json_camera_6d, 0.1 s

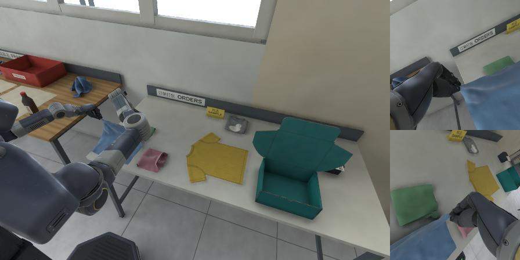R -334 -15 1173, -24 76 61, 95 4 32, 0, tips 15 43 125, 21 51 126, 4 47 126, -12 47 121, -28 49 110. L -593 -79 1235, 32 55 77, -33 83 -45, 0, tips 15 -42 125, 22 -52 126, 4 -50 125, -12 -47 122, -28 -49 109. Base. Camera 923, 4 -75 -66
{"right": {"position": [-0.334, -0.015, 1.173], "rotation": [-0.218, -0.650, 0.728, 0.945, 0.044, 0.323], "gripper": 0.000, "thumb": [0.015, 0.043, 0.125], "index": [0.021, 0.051, 0.126], "middle": [0.004, 0.047, 0.126], "ring": [-0.012, 0.047, 0.121], "little": [-0.028, 0.049, 0.110]}, "left": {"position": [-0.593, -0.079, 1.235], "rotation": [0.888, 0.104, -0.448, -0.326, 0.829, -0.454], "gripper": 0.000, "thumb": [0.015, -0.042, 0.125], "index": [0.022, -0.052, 0.126], "middle": [0.004, -0.050, 0.125], "ring": [-0.012, -0.047, 0.122], "little": [-0.028, -0.049, 0.109]}, "base": [0.000, 0.000, 0.000]}

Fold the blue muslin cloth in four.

{"right": {"position": [-0.333, -0.011, 1.182], "rotation": [-0.218, -0.652, 0.726, 0.946, 0.043, 0.322], "gripper": 0.000, "thumb": [0.016, 0.052, 0.122], "index": [0.020, 0.044, 0.124], "middle": [0.005, 0.044, 0.124], "ring": [-0.013, 0.047, 0.122], "little": [-0.028, 0.050, 0.109]}, "left": {"position": [-0.592, -0.075, 1.244], "rotation": [0.889, 0.104, -0.447, -0.325, 0.830, -0.453], "gripper": 0.001, "thumb": [0.016, -0.054, 0.121], "index": [0.021, -0.043, 0.123], "middle": [0.004, -0.048, 0.125], "ring": [-0.013, -0.048, 0.122], "little": [-0.028, -0.049, 0.109]}, "base": [0.000, 0.000, 0.000]}
